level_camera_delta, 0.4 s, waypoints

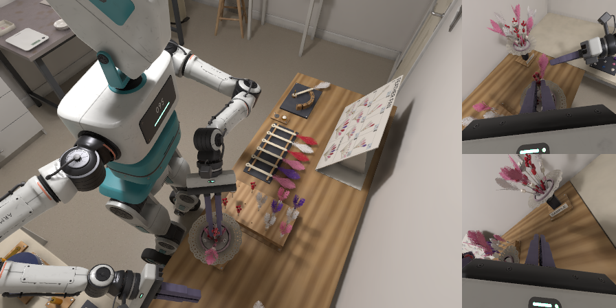R -107 870 127, 86 50 -6, -46 75 -47, 4. L -50 765 278, 6 74 -67, -99 -3 -12, 11. Base. Camera 1006, -1 82 58, 100 1 0

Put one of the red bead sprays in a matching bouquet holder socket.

R500500500500500500503 L501508488499500500498 B500500500
